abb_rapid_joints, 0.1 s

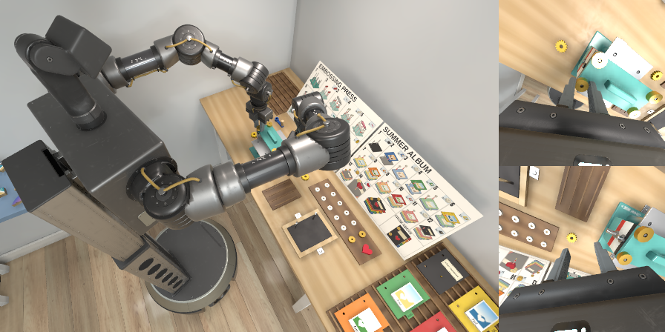R joints 97 28 -118 87 -66 7 132, 569 -260 151, 0 0 -100, -30 95 0, 46. L joints 97 -13 -124 61 -61 23 -11, 575 -28 153, 0 0 -100, 2 -100 0, 24. Torso joints 814. Base. Camera 30 -571 1027, 36 41 -84, 72 -70 -4
T_ROB_R: MoveAbsJ [97.0,28.0,-117.7,87.4,-66.1,7.2,131.8], vmax, fine, tool0;
T_ROB_R: g_MoveTo 45.7;
T_ROB_L: MoveAbsJ [97.0,-13.2,-124.4,60.9,-60.6,22.8,-11.0], vmax, fine, tool0;
T_ROB_L: g_MoveTo 23.6;
Set_torso [814.1];
Set_base [0.0,0.0,0.0];

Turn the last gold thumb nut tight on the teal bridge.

T_ROB_R: MoveAbsJ [97.2,28.0,-117.7,87.5,-66.2,7.3,131.9], vmax, fine, tool0;
T_ROB_L: MoveAbsJ [97.7,-13.2,-125.2,61.7,-59.7,23.4,-41.6], vmax, fine, tool0;
T_ROB_L: g_MoveTo 14.3;
Set_torso [812.1];
Set_base [-0.1,0.0,0.0];
